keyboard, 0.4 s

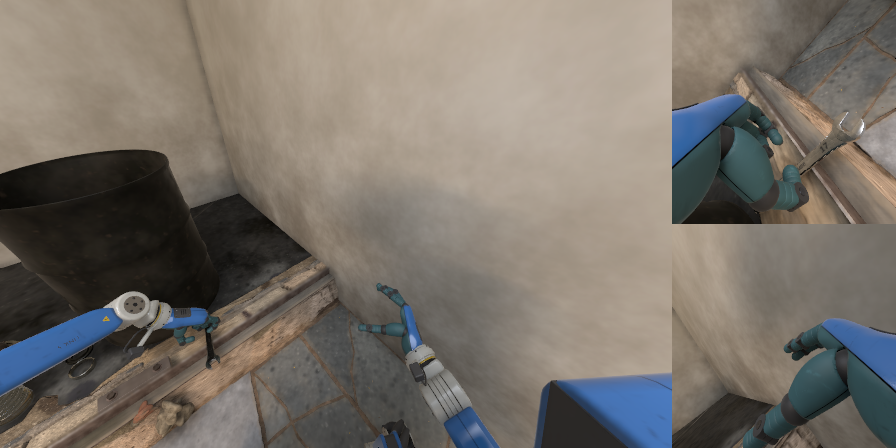R 95 509 352, -84 14 53, 48 -26 83, 96, tips 15 -12 123, 21 106 124, 4 106 125. L -403 663 358, -3 100 -1, -81 -3 -58, 18, tips 17 -24 106, 17 -70 107, 6 -44 74. Base. Head -10 35. Camera 884, 0 57 82, 100 0 0

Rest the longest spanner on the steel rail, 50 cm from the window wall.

L> a3 r43 s50 i11 e5 j6
